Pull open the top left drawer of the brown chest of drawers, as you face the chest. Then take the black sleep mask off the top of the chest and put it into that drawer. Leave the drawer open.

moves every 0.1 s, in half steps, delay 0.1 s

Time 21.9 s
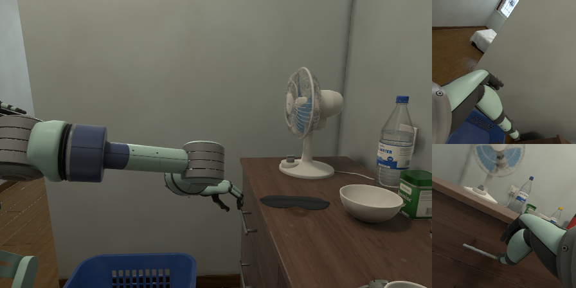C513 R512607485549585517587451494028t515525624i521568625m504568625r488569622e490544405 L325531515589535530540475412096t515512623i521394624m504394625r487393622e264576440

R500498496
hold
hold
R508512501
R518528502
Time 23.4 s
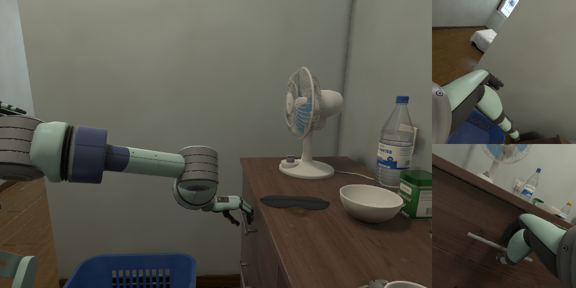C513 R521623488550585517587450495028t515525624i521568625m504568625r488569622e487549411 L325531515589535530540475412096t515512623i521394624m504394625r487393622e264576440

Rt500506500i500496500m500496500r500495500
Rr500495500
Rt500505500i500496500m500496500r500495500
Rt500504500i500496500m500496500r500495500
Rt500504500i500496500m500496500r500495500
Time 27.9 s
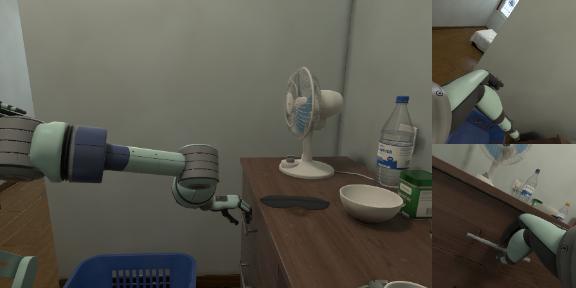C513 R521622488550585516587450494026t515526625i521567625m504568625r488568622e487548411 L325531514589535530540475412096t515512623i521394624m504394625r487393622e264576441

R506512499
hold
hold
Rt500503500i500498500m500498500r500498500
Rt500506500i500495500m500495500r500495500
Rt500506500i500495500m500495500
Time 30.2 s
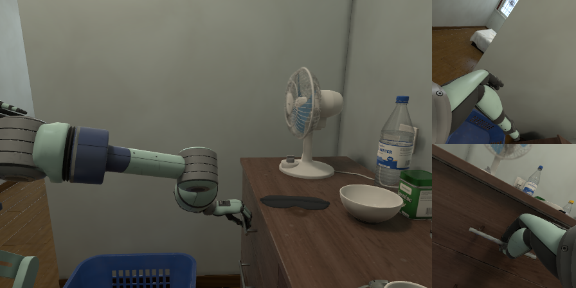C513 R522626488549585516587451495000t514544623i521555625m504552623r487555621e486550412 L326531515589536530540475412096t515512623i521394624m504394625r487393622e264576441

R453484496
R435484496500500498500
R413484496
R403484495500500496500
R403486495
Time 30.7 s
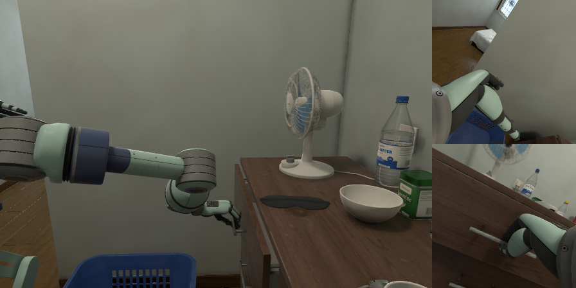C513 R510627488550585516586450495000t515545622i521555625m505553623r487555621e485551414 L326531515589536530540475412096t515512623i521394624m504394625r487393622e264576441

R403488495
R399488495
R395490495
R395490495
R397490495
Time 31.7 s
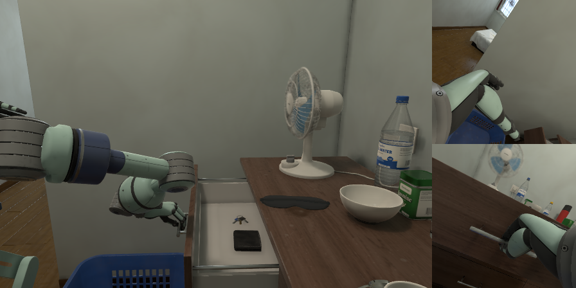C513 R464627487551584517586449494000t515546622i521555625m505552623r487555621e471558431 L326531515589535530540475412096t515512623i521394624m504394625r487393622e264576441

R435490496
R441490495
R449490495
R455490496
R465490495
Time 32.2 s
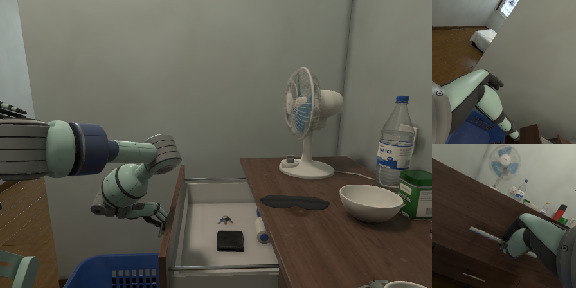C513 R451627486551584517586449494000t514546621i521555625m505552623r487555621e460550445 L326531515589535530540475412096t515512623i521394624m504394625r487393622e264576441

R478490496
hold
hold
R500496496500500500500
hold
hold
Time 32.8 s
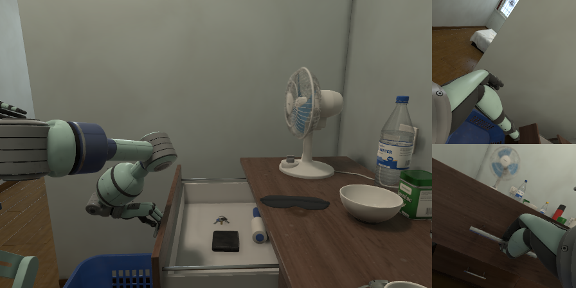C513 R448628486551584517586449494000t514547621i521555625m505552623r487554620e456549448 L326531515589535530540475412096t515512623i521394624m504394625r487393622e264576441

R498494496
hold
R500496496500500500500
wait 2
Rt506532479i499478489m500494497
Rt503521488i499485494m500496498r500498500
Rt500504497i501498499m499500500r500499500
Rt500498500i501502501m500501501r500501500
Rt500498499i500502500m500502500
Rt499498499i500502500m500502500r500502500
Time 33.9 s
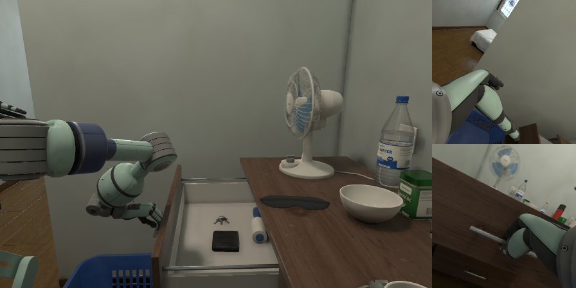C513 R448628486551584517586449494000t514545621i522556625m504552623r487553620e456549448 L325531515589535530540475412096t515512623i521394624m504394625r487393622e264576441

Rm500502500
Rt499497500i500504500m500504500r500504500
Rt500489502i500507500m500509501r500509500
Rt501484503i500510500m500512502r500514500
Ri500507500r500509501
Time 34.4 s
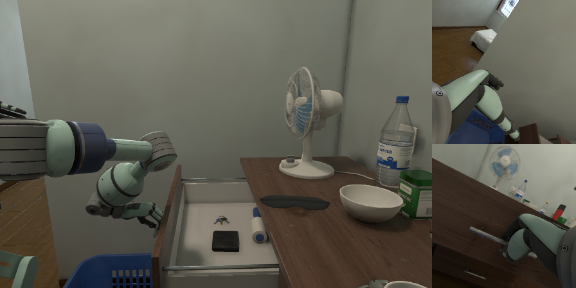C513 R448627486551584517586449494004t514540621i521561625m504557623r487559620e456549448 L325531515589535530540475412096t515512623i521394624m504394625r487393622e264576441

Rt501492502
hold
R496494496e485494511
R483476493500500498500e470468527
R473452490e463442535
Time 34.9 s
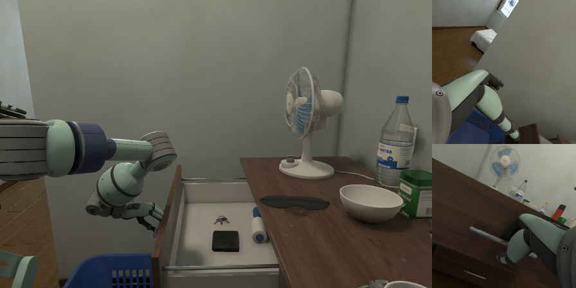C513 R448627486551584517586449494026t515526624i521567625m504567625r487568621e456548448 L325531515589535530540475412096t515512623i521394624m504394625r487393622e264576441

R465430489e461424536
R467416489t500497500i500503500m500504500r500503500e464416529
R477400494t500493500i500506500m500507500r500507500e470408521 Le504500502
R488390499t500490500i500509500m500510500r500510500e481402508
R494386501t500490500i499509500m500509500r500509500e490404497
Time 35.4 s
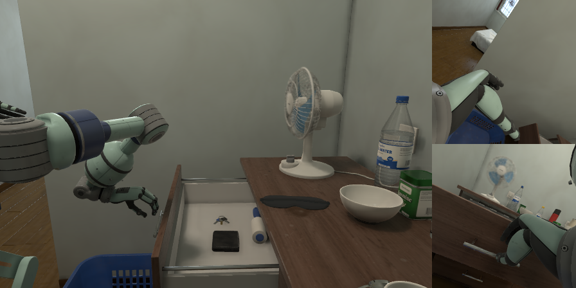C513 R440609485551584517586449494031t515524624i522570625m504570625r487571621e450528454 L325531515589535530540475412096t515512623i521394624m504394625r487393622e264576441

R506390497496500500500r500506500e497408486
R530396493492496503500
R555406489488490503500i500501500
R583426481486486503500
R598446477484486505500
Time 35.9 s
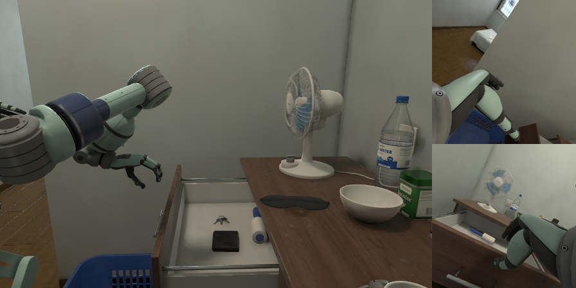C513 R445582484549586515587450500050t515514624i521579625m504579625r487580621e456503446 L325531515589535530540475412096t515512623i521394624m504394625r487393622e264576440

R606462474482484506500e594494403
R608474474482482506500e599530395
R610482472482482506500e596560387
R614486472480482504500e584576382
R614488472480482504500e568592381
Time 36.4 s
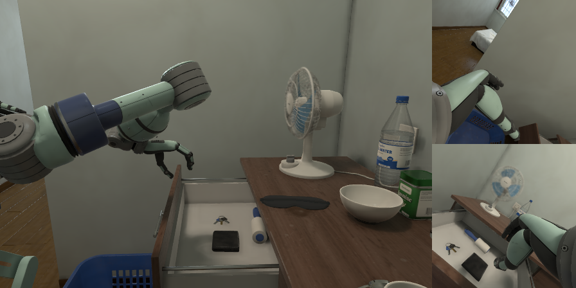C513 R471573479543590509588456520050t515514624i521579625m504579625r487580621e483505416 L325531515589535530540475412096t515512623i521394624m504394625r487393622e264576440

R612488472482482506500e548600389
R612488472482482506500e529594403
R612490470480480506500e515574422
R612490470480480506500e505546441
R610488472482482504500e502516454
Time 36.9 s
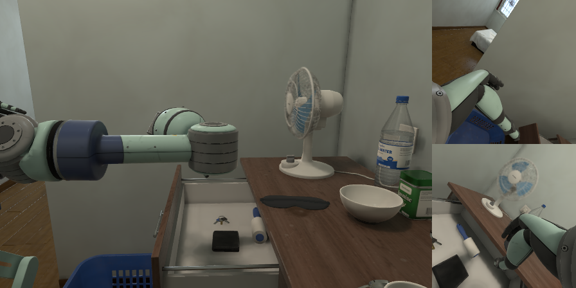C513 R500570472537593500585466540050t515514624i521579625m504579625r487580621e496533384 L325531514589535530540475412096t515512623i521394624m504394625r487393622e264576440

R608488472482482504500e499504472
R608484476482480506500e500496482
R610484474482480506500e500498496
R608490472482482506500
R608492474484482505500
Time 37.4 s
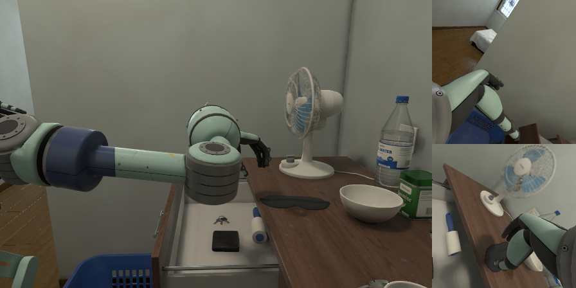C513 R529567465533594489578479559050t515514624i521579625m504579625r487580621e495539371 L325531514589535530540475412096t515512623i521394624m504394625r487393622e264576440

R602502477484482503500
R587522480486486503500
R567542482490490503500
R543554488494492501500
R523552492496496500500e502494524
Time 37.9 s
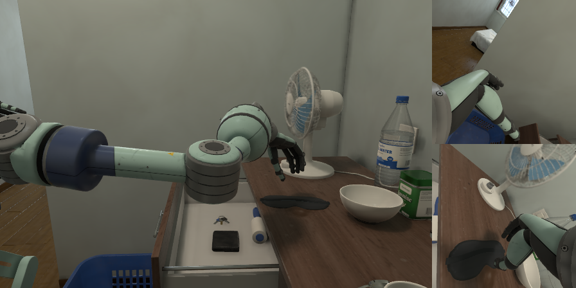C513 R553571460531593481570491571050t515514624i521579625m504579625r487580621e495537371 L325531515589535530540475412096t515512623i521394624m504394625r487393622e264576440

R510544495
R502530498
R498514498
R498504496
hold
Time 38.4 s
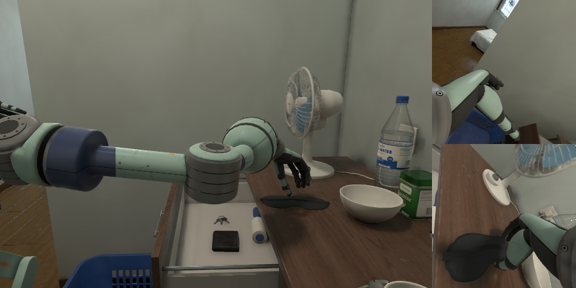C513 R556581459531593480569493572050t515514624i521579625m504579625r487580621e495538372 L325531515589535530540475412096t515512623i521394624m504394625r487393622e264576441

hold
R500502498
R502516498500498500500
R502528498
R502532498
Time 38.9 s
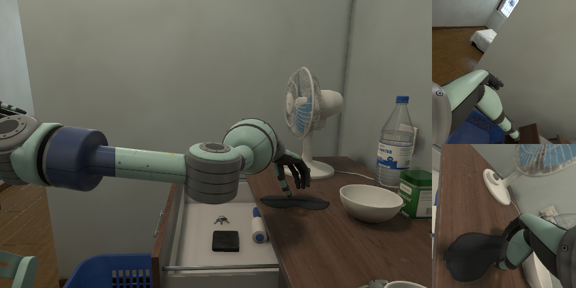C513 R557582459531593480569493572050t515514624i521579625m504579625r487580621e495538371 L325531515589535530540475412096t515512623i521394624m504394625r487393622e264576441

R502528500
R502524498
R502518498
R502512496
Rt503500500
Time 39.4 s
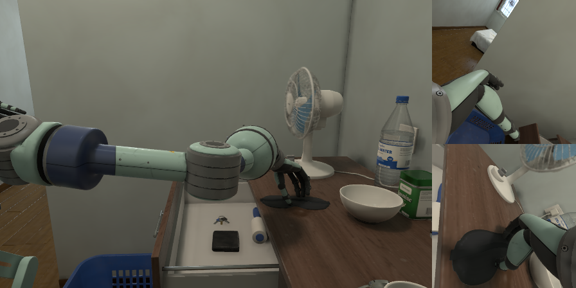C513 R557589460531593480568493573050t513514624i521579625m504579625r487580621e495537372 L325531514589535530540475412096t515512623i521394624m504394625r487393622e264576441

R501510494t504501501
hold
R501510494502500500500t505501501
Rt506500501
R503510494
Rt505502500i500498500m500498500r500498500
R503508494t503505500i500495500m500496500r500495500
R501506494m500496500
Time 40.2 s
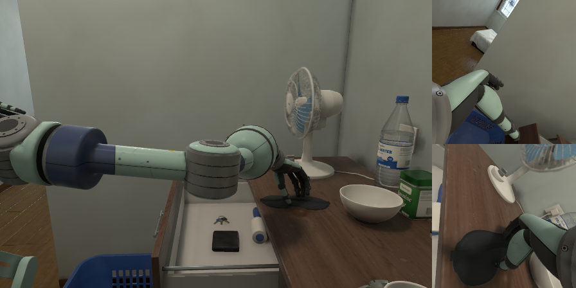C513 R557589460531593480568493573049t512514624i521579625m504579625r487580621e495537373 L325531514589535530540475412096t515512623i521394624m504394625r487393622e264576441

Ri500496500m500496500r500495500
Rt503504500i500496500m500496500r500495500
Rt503504500i500496500m500496500r500495500
R502504496t503504500i500496500m500496500r500495500
Rt503504500i500496500m500496500r500495500
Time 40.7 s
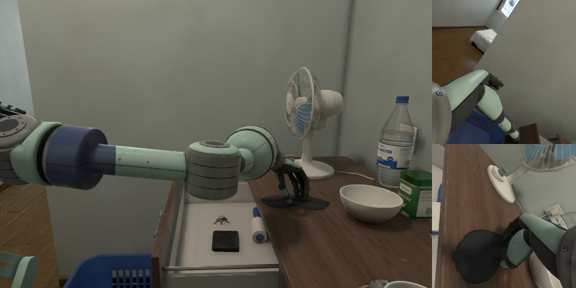C513 R557589459531593480568493573038t512519624i521572625m504572625r487572622e495537372 L325531514589535530540475412096t515512623i521394624m504394625r487393622e264576441

Rt503504500i500496500m500496500r500495500
Ri500496500m500496500r500495500
R500506496t502504500i500496500m500496500r500495500
Ri500496500m500496500r500495500
Ri500496500m500496500r500495500
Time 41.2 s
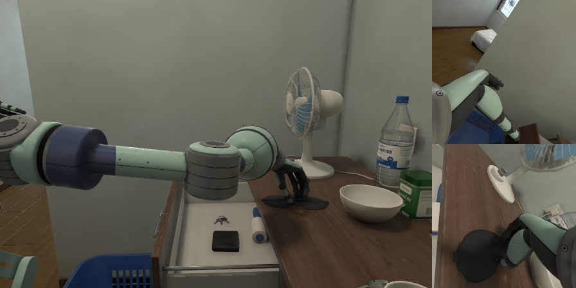C513 R557589459531593480568492573029t513523624i521567625m504566625r487564622e495537372 L325531514589535530540475412096t515512623i521394624m504394625r487393622e264576441

R501504494t502503501i501495500m500496500r500495500
Rt502504501i501495500m500496500r500495500
Ri500495500m500496500r500495500
R500506496t502506500i500495500m500496500r500495500
Rt502506500i500495500m500496500r500495500
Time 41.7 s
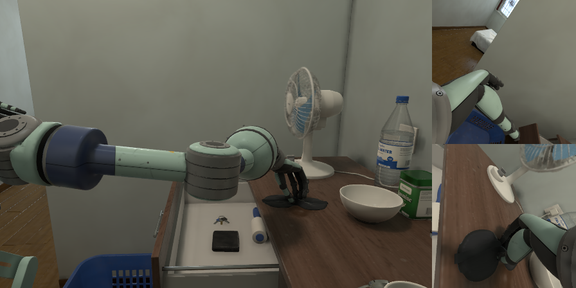C513 R557589459531593481568492573018t513527624i521561625m504560625r487556622e495537372 L325531514589535530540475412096t515512623i521394624m504394625r487393622e264576441

Rt502506500i500495500m500496500r500495500
Rt502506500i500495500m500496500r500495500
Rt501505500i500494500m500495500r500495500
R501506494t501506500i500494500m500495500
Rt501506500i500493499m500495500
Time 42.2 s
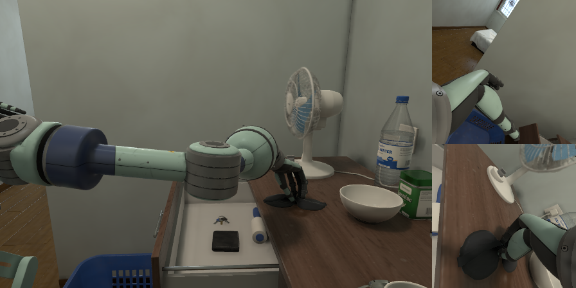C513 R557589460532593481568492573005t514535625i521554626m504554625r487549622e495537372 L325531514589535530540475412096t515512623i521394624m504394625r487393622e264576441

R501506494t501507500i500497499m500494500
Rt501505499i500495499m500498499
Rt502512497i499491497m500496498
Rt503518494i499488495m501494496
Rt503521493i499487495m501493497
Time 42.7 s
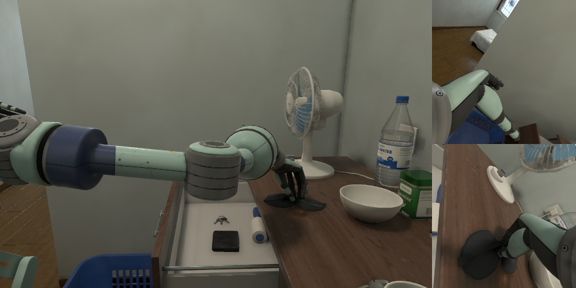C513 R557589460531593481568492573002t513535626i521552626m504552626r487547622e495537372 L325531514589535530540475412096t515512623i521394624m504394625r487393622e264576441

hold
hold
R500486496
R499468494
R500442496
R498422496
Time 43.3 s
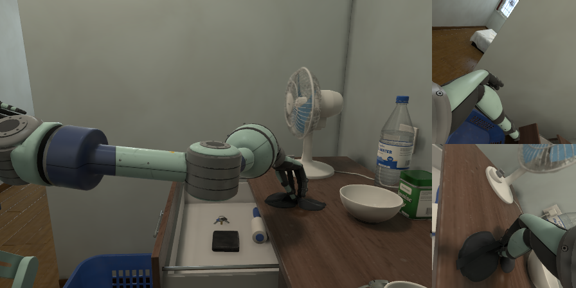C513 R557586459531593480568492573000t513536626i523550626m504552627r487547622e495537372 L325531515589535530540475412096t515512623i521394624m504394625r487393622e264576441

R498412498
R498412498
R500422498
R500436498
R500462498
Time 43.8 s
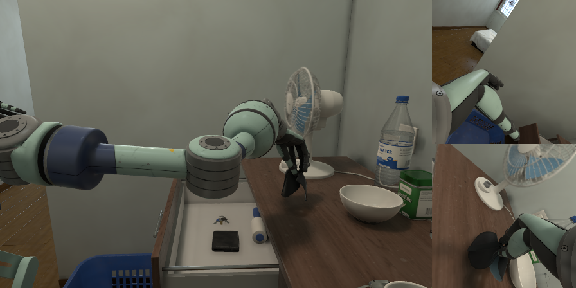C513 R557565459531593480568492573000t513536626i523550626m504552627r487547622e495535373 L325531515589535530540475412096t515512623i521394624m504394625r487393622e264576441

hold
hold
hold
hold
hold
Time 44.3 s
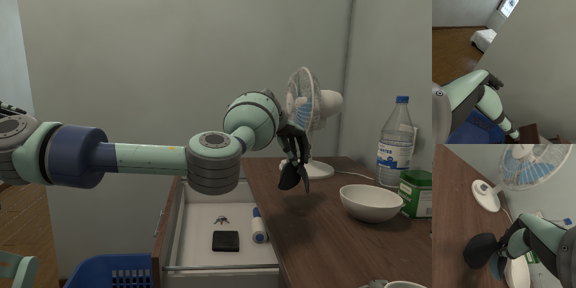C513 R557561459531593480569492572000t513536626i523550626m504552627r487547622e496534374 L325531515589535530540475412096t515512623i521394624m504394625r487393622e264576441

R477496492500492502500e499508506
R453494486500484502500
R428490480502478502500
R413490476502474504500
R401492473503470506500
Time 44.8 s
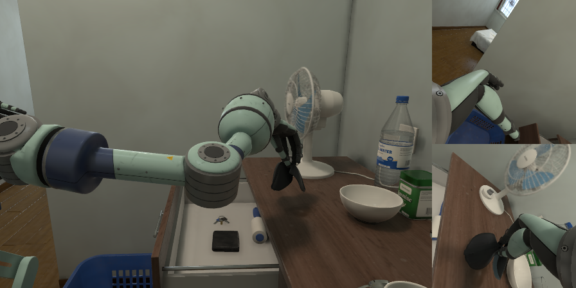C513 R549560457532593484562493578000t513536625i523550626m504552627r487547622e495539368 L325531515589535530540475412096t515512623i521394624m504394625r487393622e264576441

R397498471501468506500e489528467
R397510473500468504500e487532467
R401522475500468504500e487526467
R409546476501470506500
R422566479501476506500e486500457
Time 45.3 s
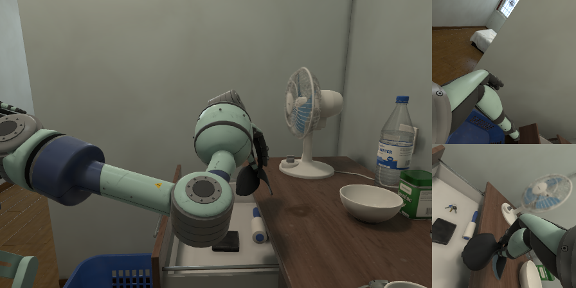C513 R523561451533594493538493592000t514536625i523550626m504552627r487547622e490549355 L325531515589535530540475412096t515512623i521394624m504394625r487393622e264576441

R442586483500482504500e490474457
R461596487500488504500e499448466
R479604492500492502500e507442483
R490606495e512448505
R496606496e516466523
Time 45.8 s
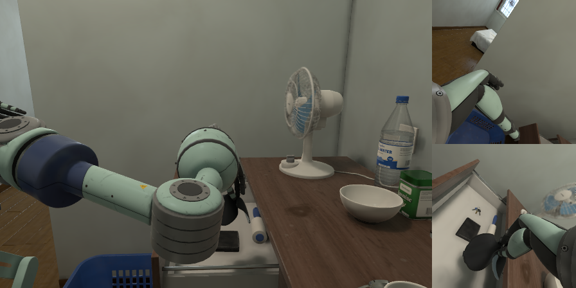C513 R510583448531595498524494597000t514536625i523550626m504552627r487547622e486543341 L325531514589535530540475412096t515512623i521394624m504394625r487393622e264577441

R500606496e515496533
R502606498e516514539
R502600500e516518543
R500594498e516520547
R500584498e514522545
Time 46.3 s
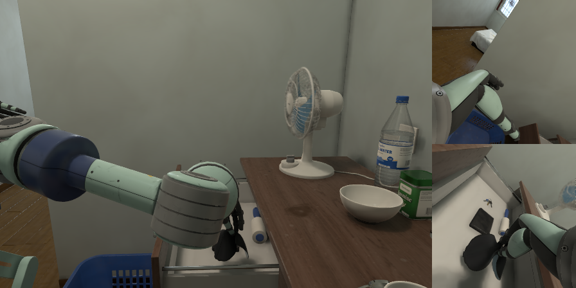C513 R509611448531595499523494597000t514536625i523550626m504552627r487547622e488542344 L325531514589535530540475412096t515512623i521394624m504394625r487393622e264576441

R500572498e512524541
R502560498
R500548498
R500536498
R500518498
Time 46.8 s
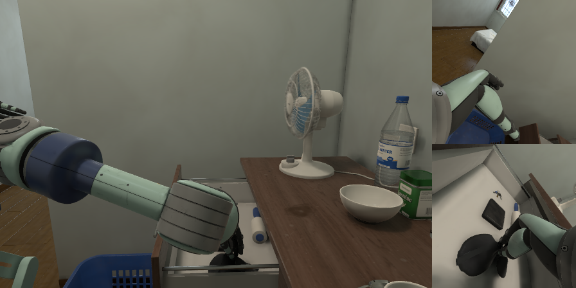C513 R509629448531595499523494597000t514536625i523550626m504552627r487547622e489548349 L325531515589535530540475412096t515512623i521394624m504394625r487393622e264576441

hold
hold
hold
Rt503516495i497492497m500497497r500503500
Rt502504498i498503500m500505499r500510500
Rt501493499i499514500m500513499r499517500
